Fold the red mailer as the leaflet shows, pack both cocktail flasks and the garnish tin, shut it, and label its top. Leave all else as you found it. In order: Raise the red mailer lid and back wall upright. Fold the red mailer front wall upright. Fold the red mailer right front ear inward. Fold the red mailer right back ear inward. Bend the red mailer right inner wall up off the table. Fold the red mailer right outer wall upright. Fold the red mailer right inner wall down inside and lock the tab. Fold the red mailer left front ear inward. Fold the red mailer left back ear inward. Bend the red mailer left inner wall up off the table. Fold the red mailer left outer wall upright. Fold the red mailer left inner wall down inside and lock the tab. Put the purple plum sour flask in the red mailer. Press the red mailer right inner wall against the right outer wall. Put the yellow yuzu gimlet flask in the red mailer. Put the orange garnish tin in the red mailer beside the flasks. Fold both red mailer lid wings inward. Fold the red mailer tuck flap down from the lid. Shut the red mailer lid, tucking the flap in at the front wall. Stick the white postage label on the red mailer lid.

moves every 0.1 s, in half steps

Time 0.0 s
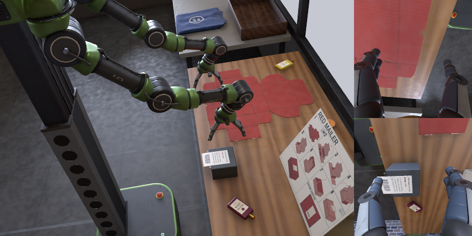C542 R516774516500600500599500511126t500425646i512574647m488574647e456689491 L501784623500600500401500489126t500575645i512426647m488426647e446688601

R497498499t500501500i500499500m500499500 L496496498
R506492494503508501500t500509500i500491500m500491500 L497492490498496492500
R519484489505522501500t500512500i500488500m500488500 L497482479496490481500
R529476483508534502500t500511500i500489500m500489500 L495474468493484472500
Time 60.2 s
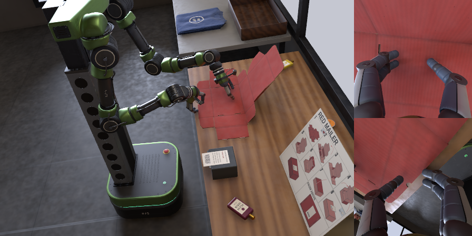C542 R486804605522593530426535443039t500471646i512527646m488527646e378772559 L532805626539592506503506400058t500539645i512463646m488463646e430769665

R507494500499498494500i500502502
R507484500499498487500 Lt500509501
R509470499501496478500 Lm500494501
R511458498502492471500
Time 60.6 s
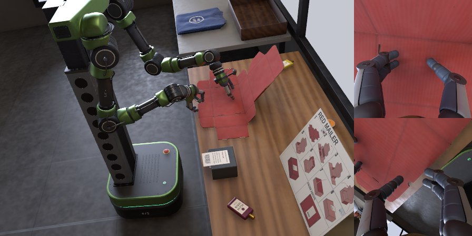C542 R487801605529591530430542442042t500471646i512533648m488527646e377772558 L532805627539592506503506400058t500539646i512463646m488463647e429769665

R518446499500488465500i500496499
R525442499498482462500
R538440498497474463500i500490498
R554446494494468466500i500487497 Lm500493501
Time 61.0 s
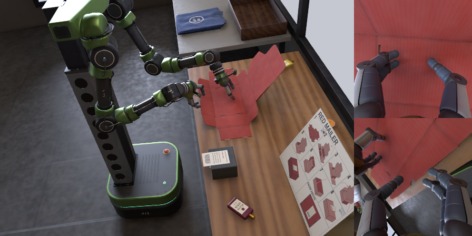C542 R491791605543584534447554434045t500471646i512539648m488527646e374771559 L533805626539592506503505400061t500541646i512463646m488463647e430769665

R574462492493464472500i500483497
R593482489491462477500i500481496 Lt500505500
R605510489494466485500i500482497 Lt500504500
R604532488496474493500i500489499 Lt500502500
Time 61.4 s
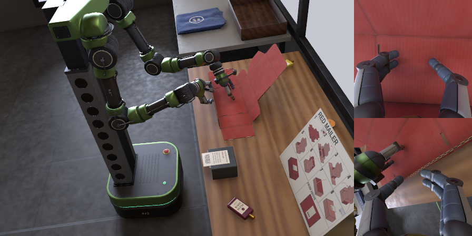C542 R506788603546580539469555423036t500471646i512521643m488527646e389774563 L533805626539592506503505400064t500543646i512463646m488461647e430769665

R586542489498486497500i500494500 Lt500501501
R564546495i500500502 Lt500500501
R540534497i500506503 Lt500499501m500496501
R521520500i500510504
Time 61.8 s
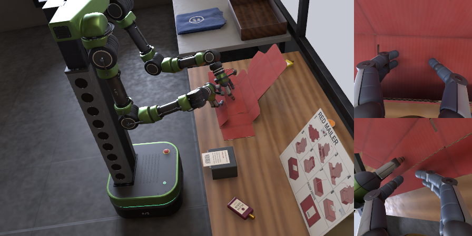C542 R516795602545580540472555421032t500471646i512513642m488527646e401774564 L533805626539592506503505400063t500542646i512463646m488460647e430769665

R509510499i500514505 Lt500498500m500497501
Ri500517505
Ri500520506 Lt500497500m500498501
Ri500523506 Lt500496500
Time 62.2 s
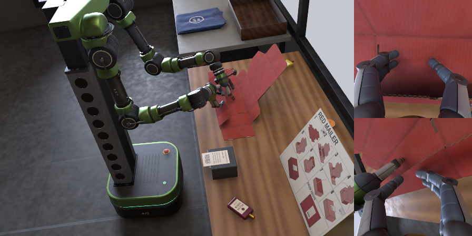C542 R517795602545580540473555421033t500471646i512514643m488527646e402774564 L533805626539592506503505400063t500542646i512463646m488460647e430769665

Ri500525506 Lm500499501
Ri500527506 Lt500495500
Ri500528505 Lt500494500
Ri500528505 Lm500500501
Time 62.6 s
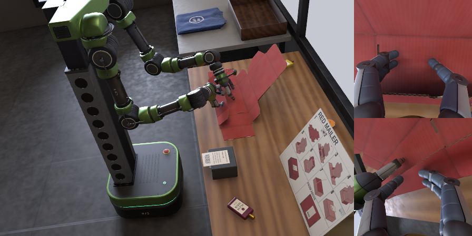C542 R517794602545580540473555421036t500471646i512520645m488527646e402774564 L533805626539592506503506400063t500542645i512463646m488460647e430769665

Ri500529504 Lt500493500
R489498497501500502500t500493500i500537502m500508500 Lm500501501
R463474496503500501500t500484500i500549498m500516500 Lt500492500
R436460498t500485500i500548495m500516500 Lm500502501
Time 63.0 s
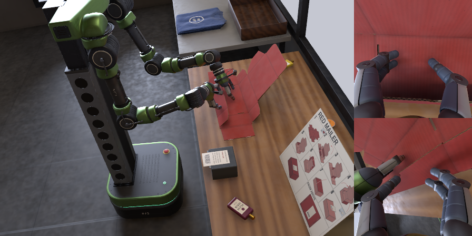C542 R513792601545579541473556422067t500462646i512554647m488537647e400775564 L533805626539592506503506400063t500541645i512463646m488460647e430769665

R415458501i500533492 Lt500492500
R406468497499496503500i500510496 Lt500492500
R408478489493494509500t500498500i500481503 Lt500491500m500504500
R424484473486488515500i500473505 Lm500505500
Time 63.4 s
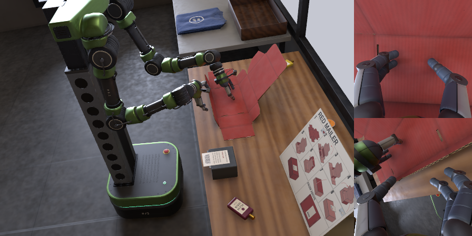C542 R496786600542581540473553420082t500455646i512563644m488544646e386774563 L533805626539592506503506400062t500540645i512463646m488459647e430769665

R445484458478484522500i500476504
R466488434472482519500i500487501 Lt500491500m500506500
R484500410467484510500
R494512390465486500500i500497500 Lm500507500
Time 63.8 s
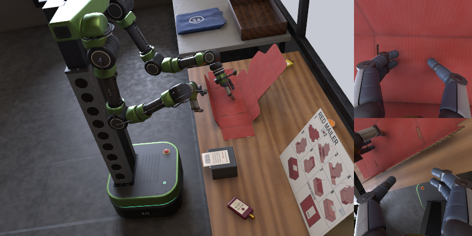C542 R490785587531591529477537410073t500455646i512546646m488544646e389774564 L533805626539592506503505400061t500540645i512463646m488459646e430769665

R500520382465488492500 Lt500491500
R502524381467490487500 Lm500508500
R504524384469490486500 Lt500490500m500509500
R503520406475492489500
